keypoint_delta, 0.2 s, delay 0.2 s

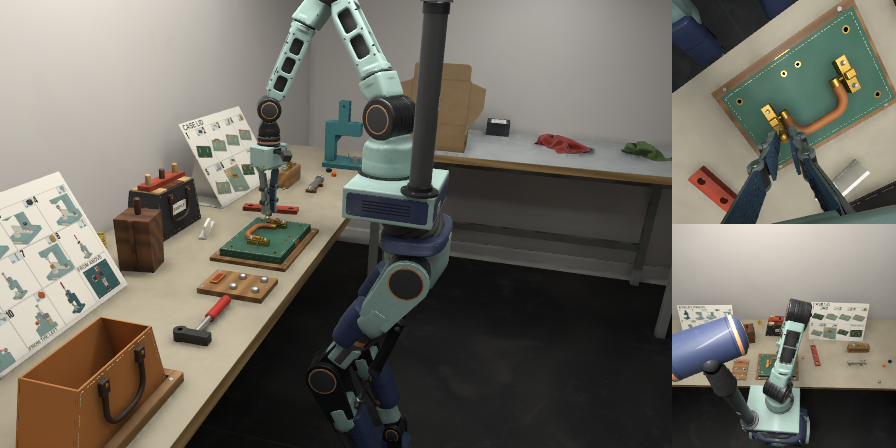R -172 546 1579, 0 100 -1, -54 -1 -84, 16. Base. Camera 638, 1 35 94, 100 -4 0

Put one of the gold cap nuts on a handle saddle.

R502504502491499486509499513 B500500500
